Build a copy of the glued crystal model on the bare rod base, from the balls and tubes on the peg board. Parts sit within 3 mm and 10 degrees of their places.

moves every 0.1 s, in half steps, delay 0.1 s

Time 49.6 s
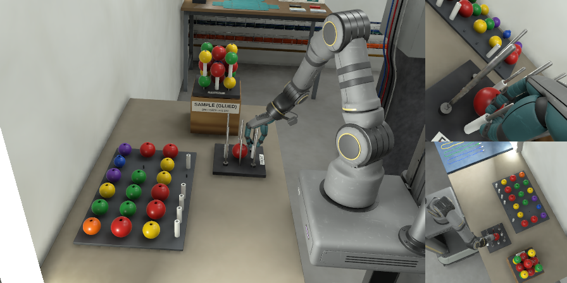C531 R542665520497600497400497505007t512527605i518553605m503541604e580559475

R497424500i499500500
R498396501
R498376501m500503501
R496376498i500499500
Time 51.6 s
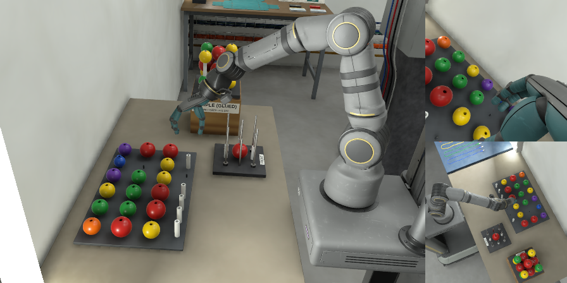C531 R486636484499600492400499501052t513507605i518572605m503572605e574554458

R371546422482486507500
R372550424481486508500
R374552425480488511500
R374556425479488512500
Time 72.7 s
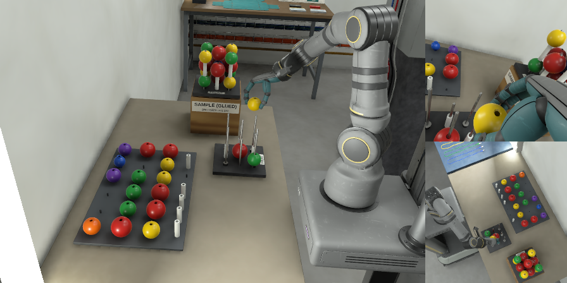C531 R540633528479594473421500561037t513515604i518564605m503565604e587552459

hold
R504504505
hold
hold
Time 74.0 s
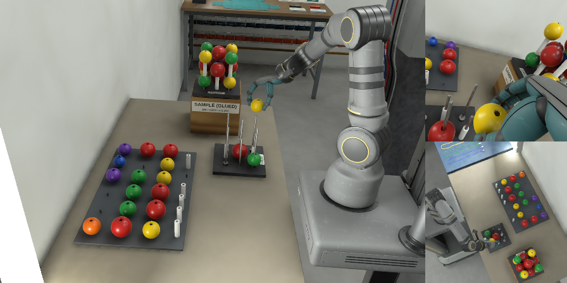C531 R542635530479594473421500562037t513515604i518564605m503565604e585553462

R497510500
R497518500
R497526500
R497528500
R500530500
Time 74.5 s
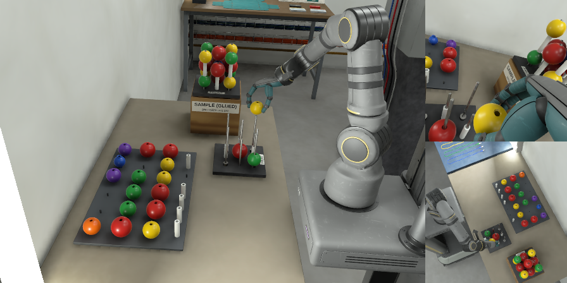C531 R542638530479594473421500561037t513515604i518564605m503565604e584553463

R500534500
R500546500
R498560501e466518528
R497578500
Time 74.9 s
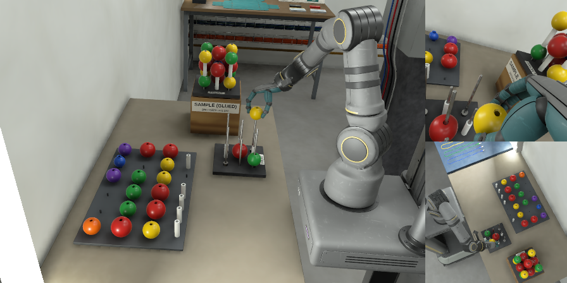C531 R542643530479594473421500561037t513515604i518564605m503565604e582554465

R497592500
R497600500
R500604500
R500600500
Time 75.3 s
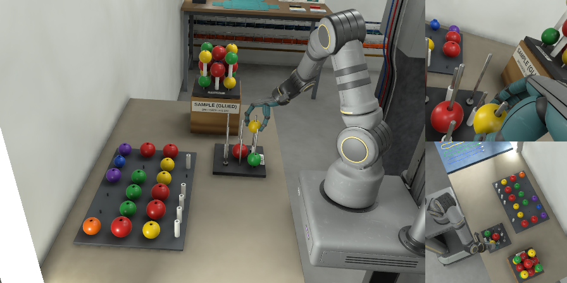C531 R542656530479594473421500561037t513514604i518564605m503564604e576558471

R500590500
R499570498
R499548498
R499528498
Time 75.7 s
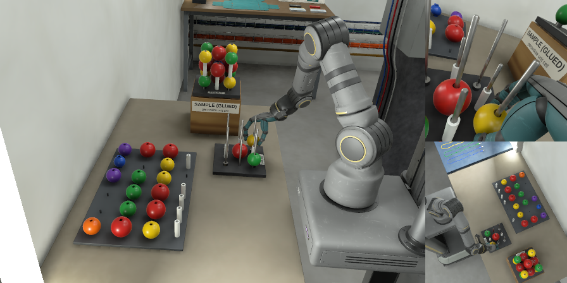C531 R542669530479594473421500561037t513515604i518564605m503564604e571565479

hold
hold
hold
hold
R498498501t501513498i500492499m500497500
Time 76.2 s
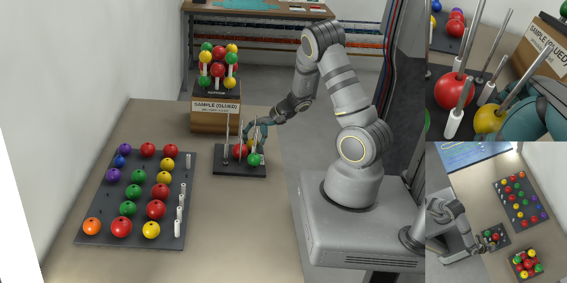C531 R542672530479594473421500562037t513515604i518564605m503564604e569567481

R498496501t500504500i500497500m500499500
R498492501t500499500i500501500m500501500
R497490500t500499500i500501500
R499482498t500499500i500502500m500502500
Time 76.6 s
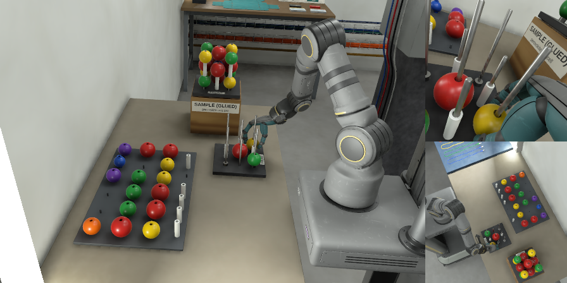C531 R542671530479594473421500562040t513513605i518565605m503565605e569567481

R499472498t500498500i500502500m500503500
R500450500t500497500i500503500m500503500
R500426500t500497500
R498396501i500502500
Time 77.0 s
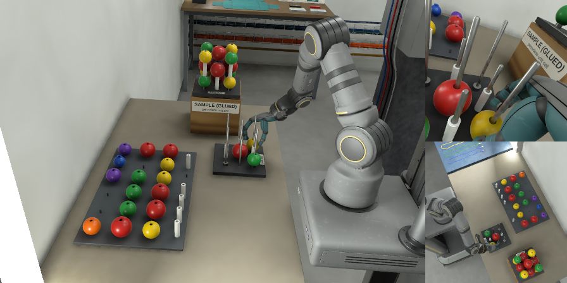C531 R542667530479594473421500562045t512510605i518568605m503568605e571565479

R498374501
R500362500
R499362498t500503500i500497500m501498501
R487376490502506496500t500509500i500491500m501492501
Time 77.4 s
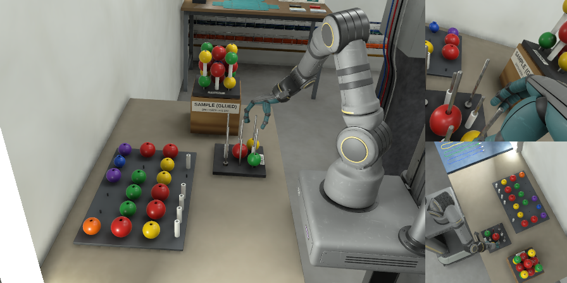C531 R542649530479594473421500562047t512509605i518569605m503569605e577557470

R472396482502512490500t500512500i500489500m500488500
R453422471504518486500t500505500i500497500m500499500
R438442466504520483500i500498500m500499500
R431460464506522485500t500503500i500497500m500497500
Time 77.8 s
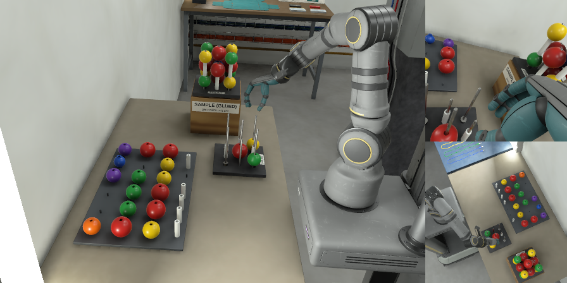C531 R538634527482595476425503566030t513518605i518561605m503562605e587552459

R430474465506522485500t501506499i499495499m500496499
R431484466505522488500t500502500i500498500m500498500
R432494468505522488500t500504500i500498500m500499500
R435500471507522489500t500508498i500495499m500497499
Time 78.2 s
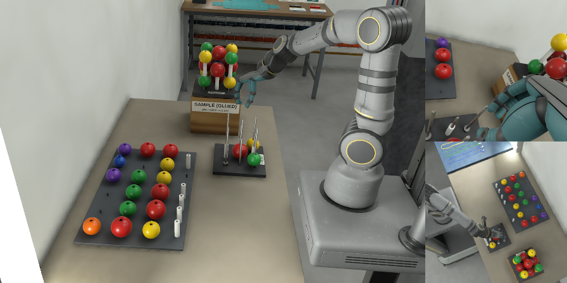C531 R528630522487597480433507574024t513521604i518557605m504559605e591551454

R437506471507522489500t499500500i499500500m500498500
R440510474505522491500t500497500i500502500
R440512474505522491500
R441516476505522491500
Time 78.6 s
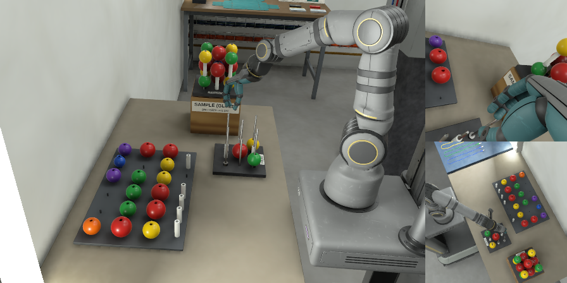C531 R519631518491598484442508581021t512523604i517557605m504557605e590551453

R441520476506524492500
R438526476506526492500
R436532473506528492500
R429540470508530491500
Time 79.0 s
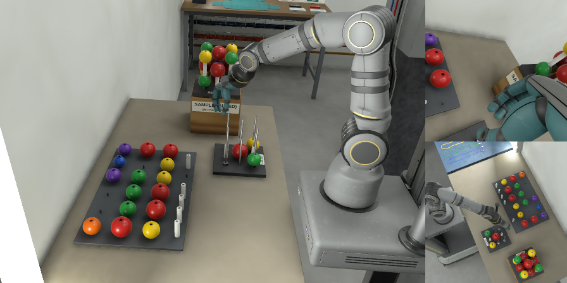C531 R511634514494599487452508588023t513521604i518557605m504557605e584552453

R422552468510534490500
R412568466511538491500
R410584466514542491500
R419592468513540494500
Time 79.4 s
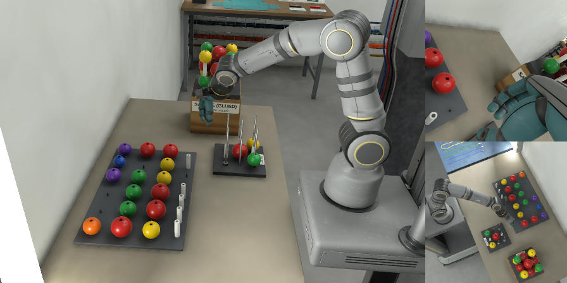C531 R500642510498600492469507595023t513521604i518557605m504557605e572555452

R434590474513534494500
R456574482510524497500
R474556490507516499500
R489534496
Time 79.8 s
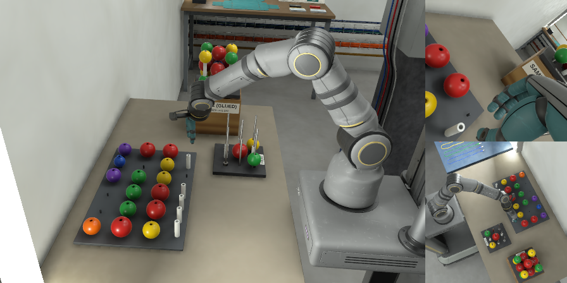C531 R490655506500600499485501599023t513521604i518557605m504557605e555564448

hold
hold
hold
hold
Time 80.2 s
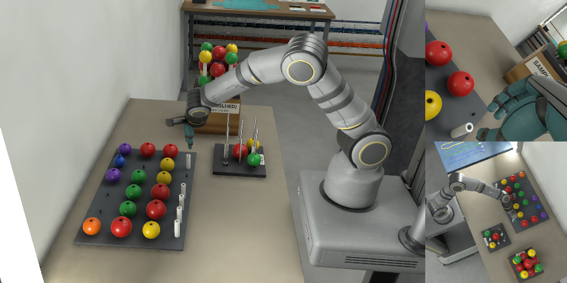C531 R489658506500600500488500599023t513521604i518557605m504557605e551567447

hold
hold
hold
R501500502
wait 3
R498506501
R498516501
R498536501
R500552500
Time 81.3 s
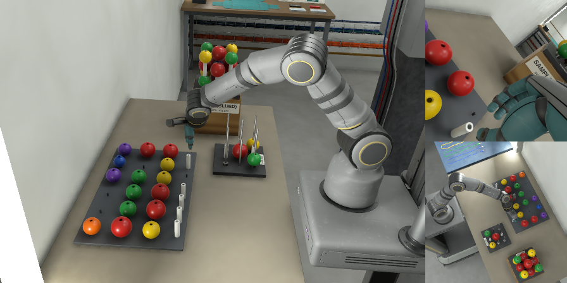C531 R489658506500600500488500599023t513521604i518557605m504557605e551567447

R500558500
R500556500t500502500i500498500m500497500
R500544500t500504500i500496500m500496500
R500530500t500502500i500498500m500499500
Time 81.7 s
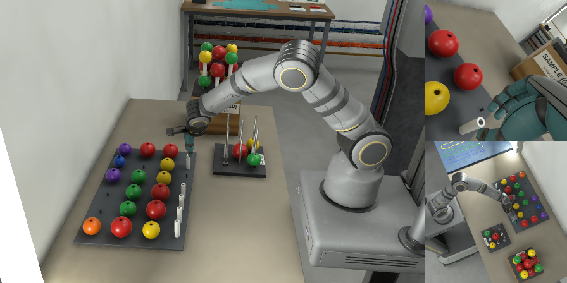C531 R489666506500600500488500599023t513521604i518557605m504556605e547571446

R500518500t500504499i500498499m500499499
Rt500501500i500499500m500499500
Rt500501500m500499500
Rt500503500i500498500m500499500
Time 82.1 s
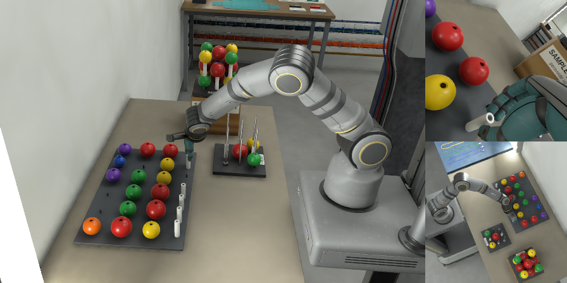C531 R489670506500600500488500599016t513525604i518554605m504554605e545573446

Rt500503500i500497500m500496500
Rt500503500i500496500
Rt500503500m500496500
Ri500496500m500495500
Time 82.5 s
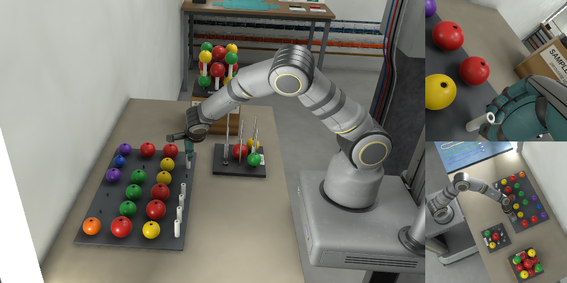C531 R489670506499600500488500599011t513527604i518551605m504551605e545573446

Rt500498500i500501500
Rm500495500
Rm500495500
Rt500505499i500496499m500500499
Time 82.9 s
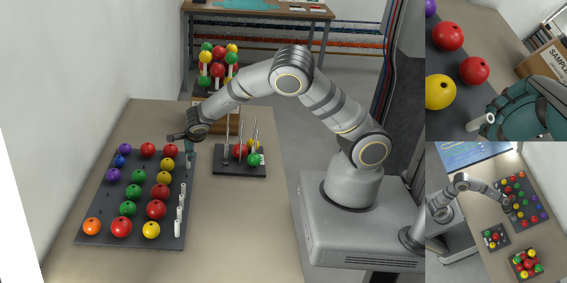C531 R489670506499600500488500599009t513527604i518551605m504545605e545573446

Rt501508498i500494499m500501499
Rt500501500i500499500m500499500
Rt500501500i500499500
Rt501504499i499496499m500497500
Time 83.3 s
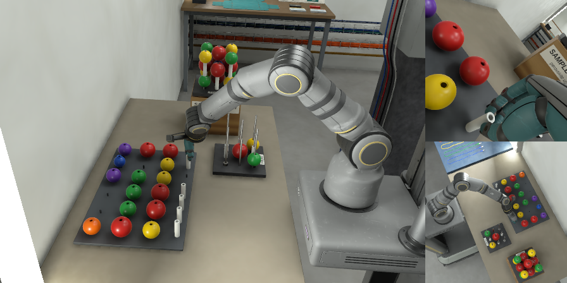C531 R489670506499600500488500599006t513529604i518550605m504544605e545573446

hold
Rt501506498m500498499
Rt501506499i500495499
hold
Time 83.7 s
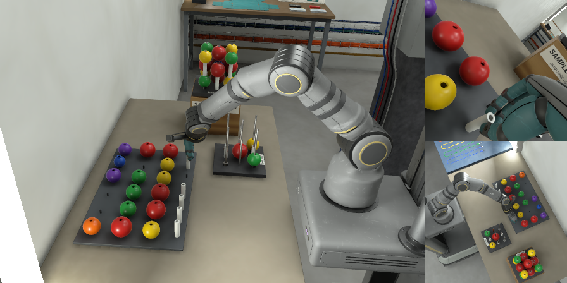C531 R489670506499600500488500599004t513529604i517550605m504541605e545573446

Ri500495498
Ri500494498m500499500
hold
hold
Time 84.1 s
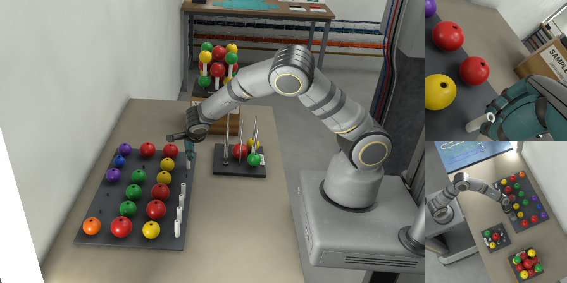C531 R489670506499600500488500599003t513529604i518550605m504540604e545573446

R500490500
R500480500
R500462500
R501446502
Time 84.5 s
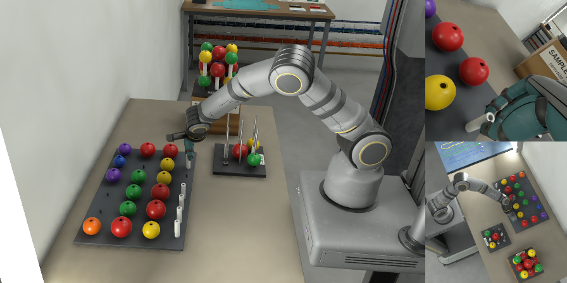C531 R489669506499600500488500599003t512529604i518550606m504540604e546573446

R503422503
R508400504496502501500
R528382506490508503500
R552372506485512507500
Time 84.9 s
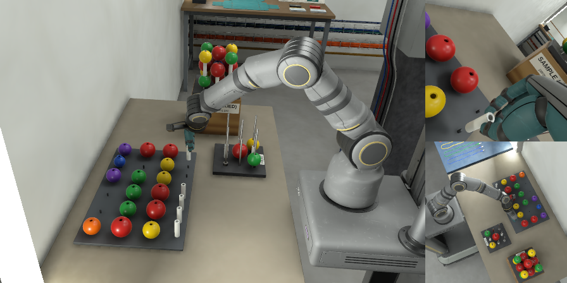C531 R489660506499600500488500599003t512529604i518550606m504540604e550568447

R577372509484518508500
R594374510485520507500
R611386509491524505500
R624400509497524500500
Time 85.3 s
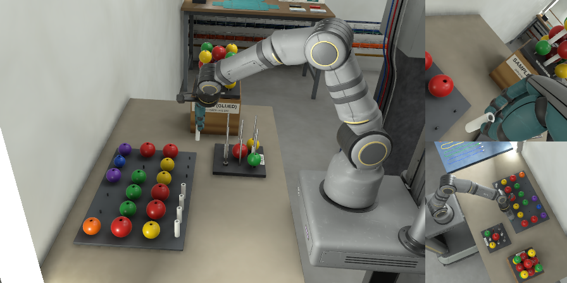C531 R498641507495600493495507600003t512529604i518550606m504540604e565558449

R634424506505524493500
R639450505511522488500t502506498i499494498
R623486502514520486500
R602518501513516487500
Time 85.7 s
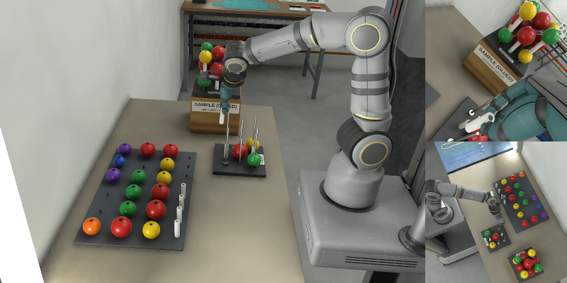C531 R517628508495600493507507600003t512529604i518550606m504540604e585551450

R567550499510510490500
R537568501
R516568500
R504556502
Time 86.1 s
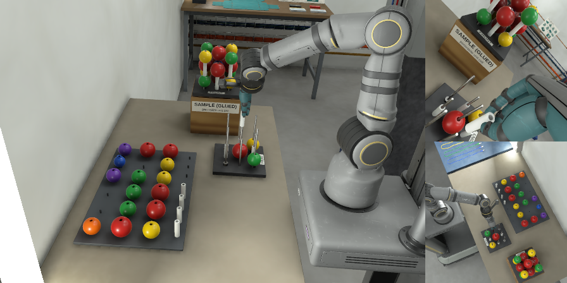C531 R530632508500600499514501599003t513529604i518550606m504540604e592551451

R500536500
R500520500
hold
hold
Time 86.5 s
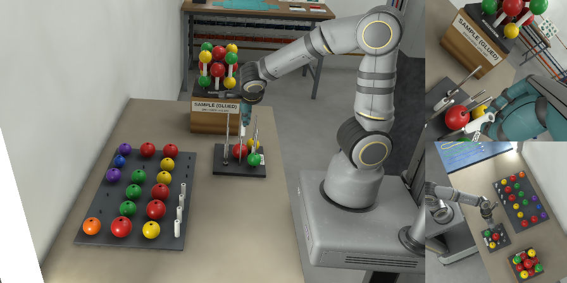C531 R531639508500600500514500599003t513529604i518550606m504540604e588551450

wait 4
R496500501
hold
hold
hold
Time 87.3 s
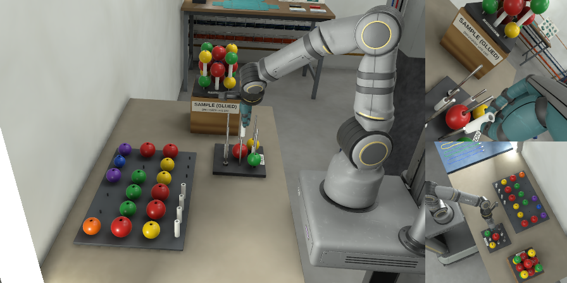C531 R530640508500600500514500599003t513529604i518550606m504540604e588551450

hold
R501504502504500502500
R501510502505500503500
R501516502
R500520500
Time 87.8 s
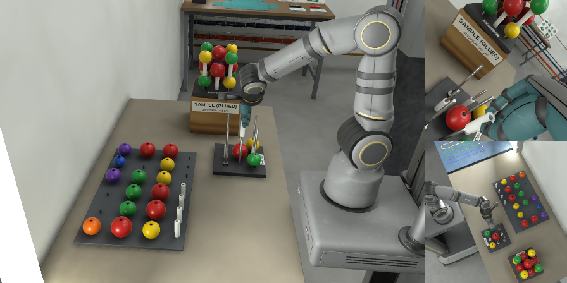C531 R530640508500600501514499599003t513529604i518550606m504540604e588551450

R500524500
R498526501
R498536501
R498548501
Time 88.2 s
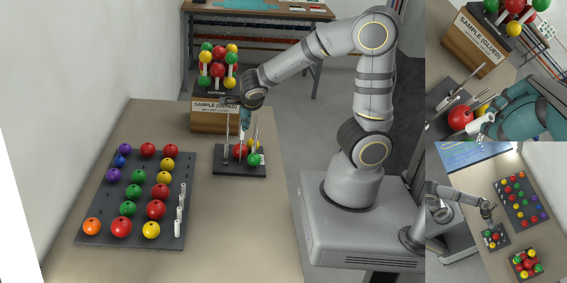C531 R530643508499600502514498599003t513529604i518550606m504540604e586551450

R500570500
R500588500
R501598502
R501596502
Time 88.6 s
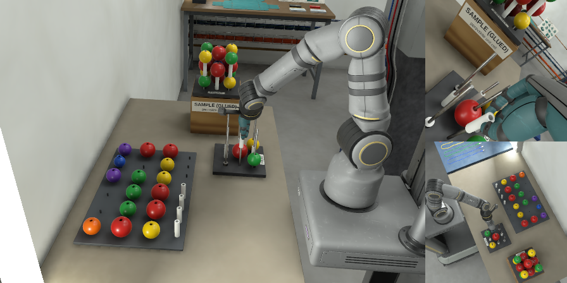C531 R530652508499600502514498599003t513529604i518550606m504540604e579553450

R501578502
R500556500
R500532500
hold
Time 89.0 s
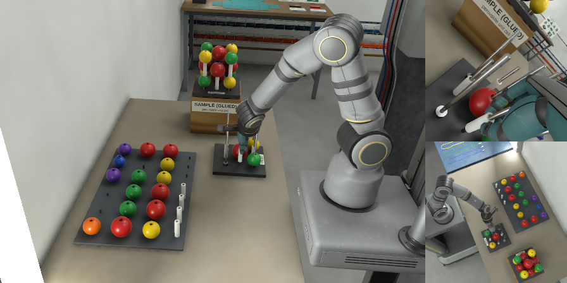C531 R530665508499600502514498599003t513529604i518549605m504540604e567557449

hold
hold
hold
R500498500t502505499i500495498
R500494500t501502500i500498500
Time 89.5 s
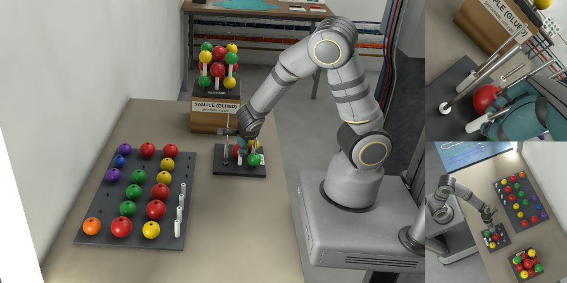C531 R530667508499600502514498599003t513529604i518549605m504540604e565558449

R498492501t500499500i500501500
R498490501t500499500i500501500m500502500
R498484501t500498500i500502500m500503500
R500474500t500498500i500503500m500504500
